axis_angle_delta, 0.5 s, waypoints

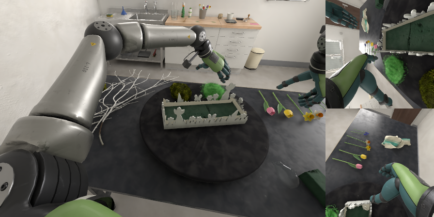R 745 -58 235, 17 43 -89, 32 -88 -36, 78, tips 15 0 125, 21 93 126, 4 93 125, -13 94 122, -27 95 107. L 740 255 199, 53 23 -81, -13 97 19, 96, tips 15 24 116, 21 -117 119, 4 -118 118, -13 -119 115, -28 -115 95. Camera 114 52 556, 56 45 -69, 63 -78 0

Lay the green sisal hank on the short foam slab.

right position: 0.0 0.0 0.0; gripper: 7.8; thumb: 0.0 0.0 0.0; index: 0.0 0.0 0.1; middle: 0.0 -0.1 0.0; ring: 0.0 0.0 0.0; little: -0.1 0.0 0.0
left position: 3.3 -1.8 -0.8; rotation: -0.30 0.01 0.95 21.4; thumb: 0.0 0.0 0.0; index: 0.1 -0.4 -0.3; middle: 0.0 0.0 0.0; ring: 0.0 0.0 0.0; little: 0.0 -0.1 0.0
